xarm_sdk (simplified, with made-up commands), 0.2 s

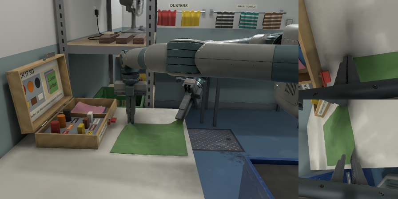R 491 -76 32, 36 70 -61, -29 -54 -79, 18. L 693 -76 14, 0 0 -100, -100 -4 0, 2. Base. Camera 547 898 426, 7 -95 -31, -100 -8 1
right.set_servo_cartesian([491.1, -76.2, 31.6, -127.9, 0.2, -27.6])
right.set_gripper_position(119)
left.set_servo_cartesian([693.3, -75.9, 14.1, -179.9, -0.2, -87.7])
left.set_gripper_position(16)
base.move(0.0, 0.0, 0.0)

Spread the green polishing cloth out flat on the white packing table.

right.set_servo_cartesian([490.3, -78.2, 33.2, -127.9, 0.2, -27.6])
right.set_gripper_position(132)
left.set_servo_cartesian([696.4, -75.9, 12.9, -180.0, -0.2, -87.7])
left.set_gripper_position(116)
